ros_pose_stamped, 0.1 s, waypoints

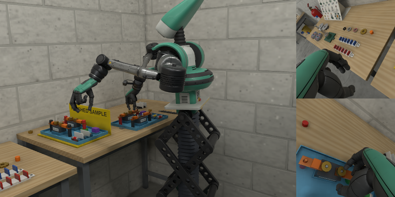R 350 -50 93, -9 5 -99, 87 -48 -11, 22, tips 15 21 124, 15 73 125, 6 44 74, -10 40 66, -21 39 60. L 312 500 223, 0 0 -100, -71 -71 0, 36, tips 15 -21 125, 23 -72 126, 7 -72 126, -10 -40 66, -22 -39 59. Base. Camera -405 1478 502, 38 -90 -20, -92 -38 -3
right_pose: {position: {x: 0.3495, y: -0.0497, z: 0.0933}, orientation: {x: -0.861, y: -0.506, z: 0.028, w: 0.046}}
right_gripper: {position: 0.0222}
right_thumb: {thumb_x: 0.0150, thumb_y: 0.0210, thumb_z: 0.1243}
right_index: {index_x: 0.0154, index_y: 0.0726, index_z: 0.1253}
right_middle: {middle_x: 0.0060, middle_y: 0.0437, middle_z: 0.0740}
right_ring: {ring_x: -0.0100, ring_y: 0.0405, ring_z: 0.0660}
right_little: {little_x: -0.0215, little_y: 0.0393, little_z: 0.0596}
left_pose: {position: {x: 0.3123, y: 0.4996, z: 0.2233}, orientation: {x: 0.924, y: -0.383, z: -0.001, w: 0.002}}
left_gripper: {position: 0.0360}
left_thumb: {thumb_x: 0.0148, thumb_y: -0.0212, thumb_z: 0.1246}
left_index: {index_x: 0.0235, index_y: -0.0720, index_z: 0.1256}
left_middle: {middle_x: 0.0066, middle_y: -0.0724, middle_z: 0.1258}
left_ring: {ring_x: -0.0099, ring_y: -0.0404, ring_z: 0.0658}
left_little: {little_x: -0.0216, little_y: -0.0390, little_z: 0.0594}
base: {forward: 0.0000, left: 0.0000, turn_left: 0.000}

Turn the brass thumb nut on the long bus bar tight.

right_pose: {position: {x: 0.3466, y: -0.0570, z: 0.0908}, orientation: {x: -0.530, y: -0.846, z: 0.047, w: 0.026}}
right_gripper: {position: 0.0218}
right_thumb: {thumb_x: 0.0150, thumb_y: 0.0207, thumb_z: 0.1243}
right_index: {index_x: 0.0147, index_y: 0.0720, index_z: 0.1249}
right_middle: {middle_x: 0.0057, middle_y: 0.0439, middle_z: 0.0739}
right_ring: {ring_x: -0.0100, ring_y: 0.0406, ring_z: 0.0655}
right_little: {little_x: -0.0213, little_y: 0.0393, little_z: 0.0596}
left_pose: {position: {x: 0.3124, y: 0.4991, z: 0.2234}, orientation: {x: 0.924, y: -0.383, z: -0.001, w: 0.002}}
left_gripper: {position: 0.0365}
left_thumb: {thumb_x: 0.0150, thumb_y: -0.0209, thumb_z: 0.1246}
left_index: {index_x: 0.0234, index_y: -0.0720, index_z: 0.1256}
left_middle: {middle_x: 0.0066, middle_y: -0.0728, middle_z: 0.1258}
left_ring: {ring_x: -0.0100, ring_y: -0.0401, ring_z: 0.0652}
left_little: {little_x: -0.0216, little_y: -0.0391, little_z: 0.0596}
